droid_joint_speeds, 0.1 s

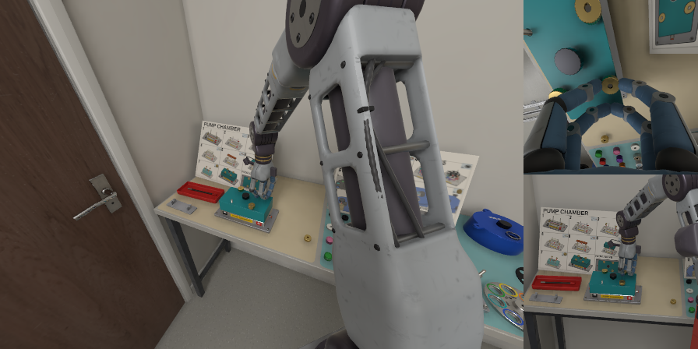R joints 1 28 107 0 45 52, 810 -14 98, 0 -1 -100, 60 -80 1, 19, tips 18 -18 146, 18 17 146, -18 5 141, -18 -6 141. Torso joints 410. Base. Head -18 33. Camera 297 162 541, 80 -26 -54, -31 -95 0

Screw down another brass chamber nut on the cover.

[-0.09, -0.02, 0.03, -0.04, 0.01, 2.23, 0.97, 0.000, 0.000, 0.000, 0.000, 0.000, 0.000, 0.000, 0.000, 0.000, 0.000, 0.000, 0.000, 0.000, 0.000, 0.000, 0.00, 0.00, 0.00]
